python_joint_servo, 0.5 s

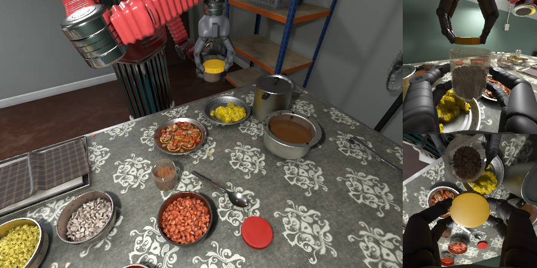R joints 89 49 -74 110 -87 103 -139, 465 -230 245, 1 0 -100, 94 33 0, 57, tips 19 -36 146, 18 37 146, -18 36 146, -18 -36 146. L joints 15 11 -39 112 -111 36 -135, 431 -149 177, 31 -95 0, -95 -31 0, 58, tips 18 36 146, 18 -37 146, -18 -37 146, -18 35 146. Torso joints 489. Camera 645 -842 545, -26 67 -70, 94 33 -4
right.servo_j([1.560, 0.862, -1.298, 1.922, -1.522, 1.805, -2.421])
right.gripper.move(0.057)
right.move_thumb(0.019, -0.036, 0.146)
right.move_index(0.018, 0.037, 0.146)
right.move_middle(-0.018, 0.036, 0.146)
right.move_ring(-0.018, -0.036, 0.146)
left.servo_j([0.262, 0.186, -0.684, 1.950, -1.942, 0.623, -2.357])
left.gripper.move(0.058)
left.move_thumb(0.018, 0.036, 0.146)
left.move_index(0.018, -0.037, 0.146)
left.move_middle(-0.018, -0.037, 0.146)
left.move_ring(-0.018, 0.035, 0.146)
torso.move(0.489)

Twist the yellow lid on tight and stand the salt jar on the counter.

right.servo_j([1.606, 0.716, -1.333, 1.994, -1.471, 1.785, -2.597])
right.gripper.move(0.042)
right.move_thumb(0.018, -0.002, 0.134)
right.move_index(0.018, -0.014, 0.124)
right.move_middle(-0.018, -0.013, 0.125)
right.move_ring(-0.018, 0.013, 0.124)
left.servo_j([0.261, 0.186, -0.686, 1.947, -1.937, 0.620, -2.364])
left.gripper.move(0.043)
left.move_thumb(0.018, -0.001, 0.132)
left.move_index(0.018, 0.014, 0.124)
left.move_middle(-0.018, 0.014, 0.124)
left.move_ring(-0.018, -0.014, 0.124)
torso.move(0.491)
